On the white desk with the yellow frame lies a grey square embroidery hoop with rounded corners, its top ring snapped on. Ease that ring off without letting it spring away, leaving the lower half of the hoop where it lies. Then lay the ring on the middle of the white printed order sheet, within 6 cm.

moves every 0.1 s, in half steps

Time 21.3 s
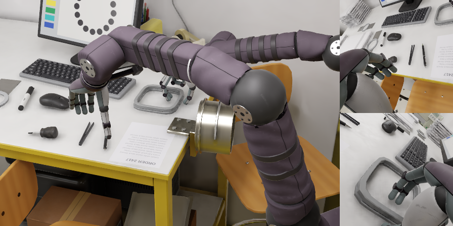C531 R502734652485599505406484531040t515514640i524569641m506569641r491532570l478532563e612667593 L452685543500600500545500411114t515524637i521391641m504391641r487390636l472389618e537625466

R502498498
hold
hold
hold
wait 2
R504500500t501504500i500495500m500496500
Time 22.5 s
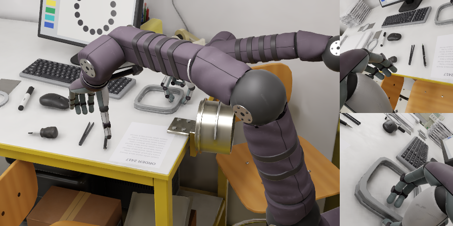C531 R502734652485599505406484530026t515521640i524561641m506563641r491532570l478532563e612667593 L452685543500600500545500411114t515524637i521391641m504391641r487390636l472389618e537625466

Rt500505500i500494500m500498500
Rt500500499i500494500m500500499
Ri500494499
Rt500504499i499498499m500497499
R502500498t501511499i498497498m500494499r500500498l500500498
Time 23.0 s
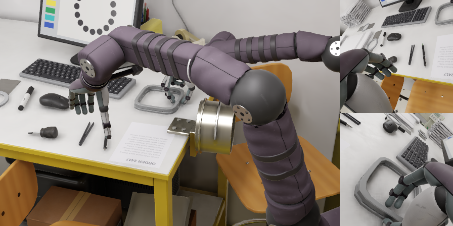C531 R502735652485599505406484530021t515522639i524554641m506560640r491532570l478532563e612667594 L452685543500600500545500411114t515524637i521391641m504391641r487390636l472389618e537625467

Rt501518497i498494497m500492498r500500496l500500497
Rt502522495i498491496m499490496
Rr500500496l500501497
Ri498490496m499489495r500501496l500501497
Rt501518495l500501497
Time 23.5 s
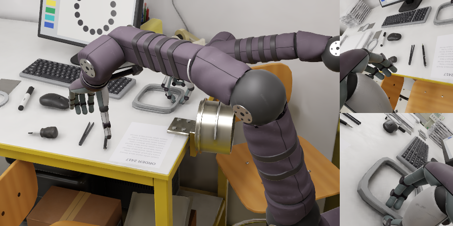C531 R502735652485599505406484530015t516526639i523553640m506559640r491533564l478533558e612667593 L452685543500600500545500411114t515524637i521391641m504391641r487390636l472389618e537625466

Rr500501497l500501497
Rt500518495r500501497l500501497
hold
Rr500501497l500501497
hold
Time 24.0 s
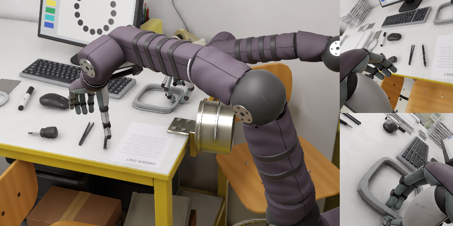C531 R502735652485599505406484530015t515526639i523553640m506559640r491534560l478534554e612667593 L452685543500600500545500411114t515524637i521391641m504391641r487390636l472389618e537625466

R502494500
R502488500i499491497r500502499l499501499
R502474500
R502456498
R504446498
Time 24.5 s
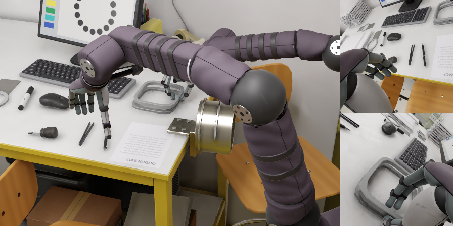C531 R502731652485599505406484530015t515526639i523553641m506559640r491536558l477536552e612667593 L452685543500600500545500411114t515524637i521391641m504391641r487390636l472389618e537625466

R504444498
R504458498
R502474500t499517495i499492496m500491496
hold
hold
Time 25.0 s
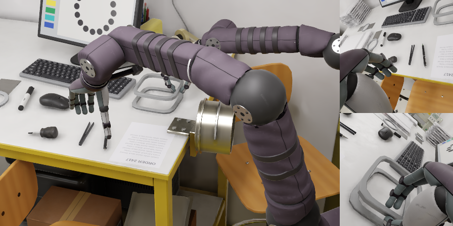C531 R502724652485599505406484530015t515526639i523552640m507559640r491536558l477536552e612665592 L452685543500600500545500411114t515524637i521391641m504391641r487390636l472389618e537625466

hold
R502488486i499494498
R498476470
R493460442500500500500
R487450418500500498500
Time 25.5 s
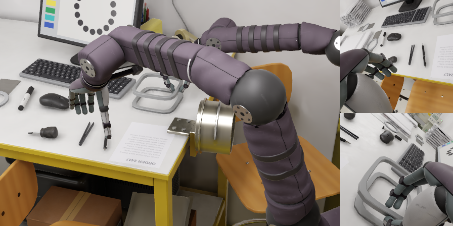C531 R501721646485599505406484530015t514526639i523552640m507559640r491536558l477536552e613662590 L452685543500600500545500411114t515524637i521391641m504391641r487390636l472389618e537625466

R484452392498500496500
R482458378498500496500
R480472366498498494500
R480484362498498494500
R478492360498498494500
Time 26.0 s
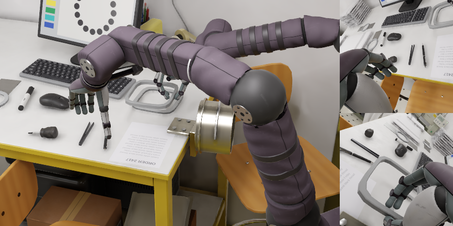C531 R497715621488599504405488530015t514526639i523552640m507559640r491536558l477536552e613649579 L452685543500600500545500411114t515524637i521391641m504391641r487390636l472389618e537625466

R478496360498498494500
R478498362498498494500
R480504364498498494500e483470440
R482516374498500494500t501517495i499493497e479478444
R484532388498500494500
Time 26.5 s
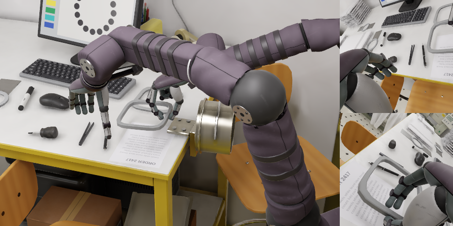C531 R493715597492600502405492529015t514526639i524552640m507559640r491536558l477536552e610641566 L452685543500600500545500411114t515524637i521391641m504391641r487390636l472389618e537625467

R487552418
R493570448
R498574476
R502566490
R504548496
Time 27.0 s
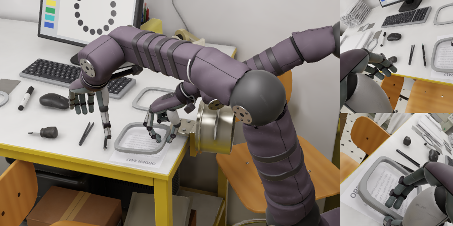C531 R491729586494600502405494529015t515526639i524552640m507559640r491536558l477536552e604641559 L452685543500600500545500411114t515524637i521391641m504391641r487390636l472389618e537625467

R504534498
R504526500
R502520500
R502514500
hold
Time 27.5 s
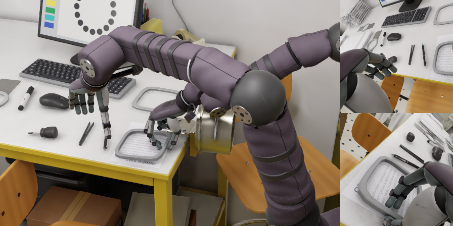C531 R491734586494600502405494529015t515526639i524552640m507559640r491536558l477536552e602642558 L452685543500600500545500411114t515524637i521391641m504391641r487390636l472389618e537625466

hold
hold
Rt501513497i499495498m499493497
R504496500t500505499i500498499m499497499
R504494500t500499500i500501500m500501500
R502492500t500497500i500503500m500503500
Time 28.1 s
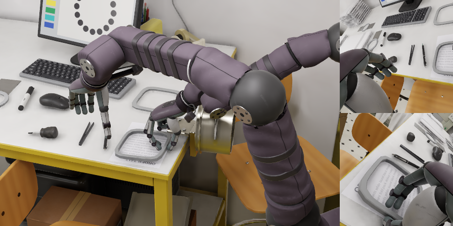C531 R491734586494600502405494529017t515524640i524553640m507559640r491536558l477536552e602642557 L452685543500600500545500411114t515524637i521391641m504391641r487390636l472389618e537625466

R502480500t500496500i500505500m500505500
R502466498t500484500i501518500m500517500r500498505l501498504
R504446498t500486500i500522500r500498506l501498505
R504430498t500491500i500515500m499508500r500498506l501498505
R506416498i499505500r500498506l500499506
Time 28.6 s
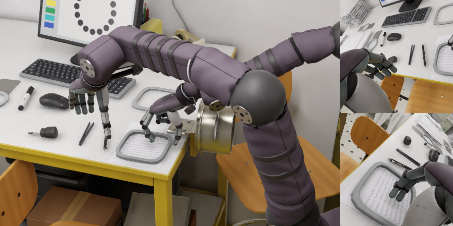C531 R491727586494600502405494529052t515509640i524575640m507576641r491534564l478533557e605640559 L452685543500600500545500411114t515524637i521391641m504391641r487390636l472389618e537625466

R508410498r500498506l500499505
R516402496i500499500l500499504
R524400492
R532398491r500500501
R536404491
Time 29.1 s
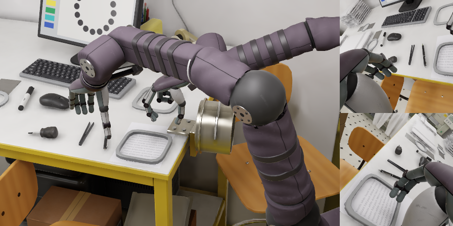C531 R494709585494600502405494529050t515509640i524574640m506575641r491532570l478532562e612636559 L452685543500600500545500411114t515524637i521391641m504391641r487390636l472389618e537625467

R532420491
R526438492
R516462494
hold
hold
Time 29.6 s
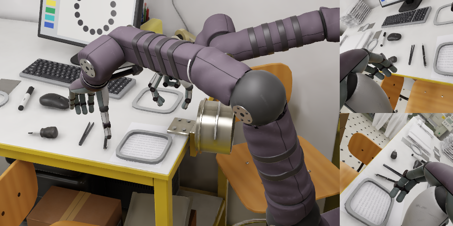C531 R498697584494600502405494529050t515509640i524574640m506575641r491532570l478532562e618633558 L452685543500600500545500411114t515524637i521391641m504391641r487390636l472389618e537625467

hold
hold
hold
hold
hold
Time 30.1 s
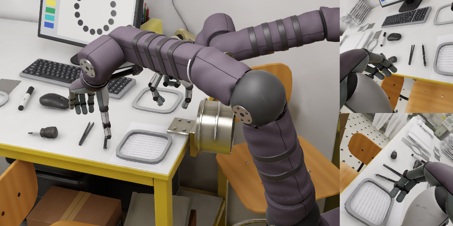C531 R498697584494600502405494529050t515509640i524574640m506575641r491532570l478532562e618633558 L452685543500600500545500411114t515524637i521391641m504391641r487390636l472389618e537625467

hold
hold
hold
hold
hold
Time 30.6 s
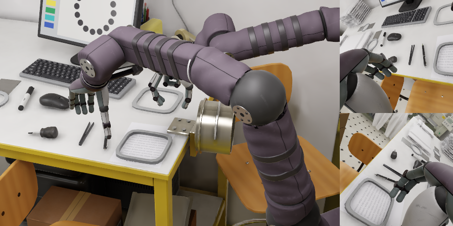C531 R498697584494600502405494529050t515509640i524574640m506575641r491532570l478532562e618633558 L452685543500600500545500411114t515524637i521391641m504391641r487390636l472389618e537625467

done
